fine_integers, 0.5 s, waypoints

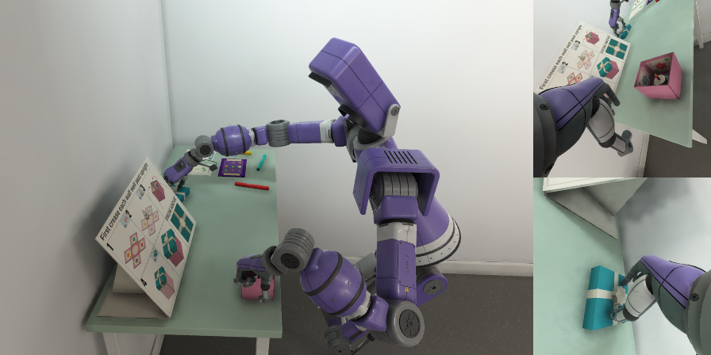R 744 -266 860, 33 -31 -89, 69 73 0, 36, tips 14 11 125, 15 82 126, 7 44 74, -10 40 66. L 419 331 940, 15 14 -98, -68 73 0, 37, tips 15 -11 112, 15 -82 113, 6 -44 74, -10 -40 66. Base. Camera 418 1001 1653, -3 -87 -50, -100 1 5
74387,-26586,85981,9962,25009,-2376,3644,1438,1150,12453,1476,8238,12573,655,4351,7370,-973,4039,6586,41896,33082,93993,-10765,27405,1077,3651,1517,-1146,11178,1510,-8232,11322,603,-4361,7402,-983,-4037,6606,0,0,0

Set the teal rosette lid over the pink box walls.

74377,-26610,85925,9967,25016,-2384,2408,1520,1896,12456,1476,7291,12576,657,4352,7380,-971,4073,6538,41903,33036,93991,-10766,27407,1076,3666,1522,-1108,11187,1508,-8232,11318,605,-4362,7411,-981,-4036,6615,-11,35,1
